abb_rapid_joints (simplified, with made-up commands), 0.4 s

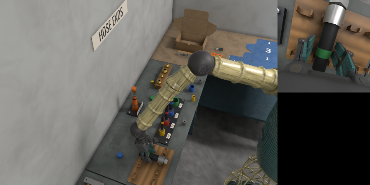R joints 116 -13 17 81 -3 -49 30, 745 73 39, -27 4 -96, 14 99 1, 59. Torso joints 713. Base. Camera 555 838 1388, 20 -66 -72, -97 -25 -4
MoveAbsJ [115.9,-12.8,17.0,80.8,-2.8,-48.6,30.1], v10, fine, tool0;
g_MoveTo 59.0;
Set_torso [713.1];
Set_base [0.0,0.0,0.0];

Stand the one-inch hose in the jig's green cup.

MoveAbsJ [115.6,-12.8,17.0,80.7,-3.0,-48.3,30.3], v10, fine, tool0;
Set_torso [714.2];
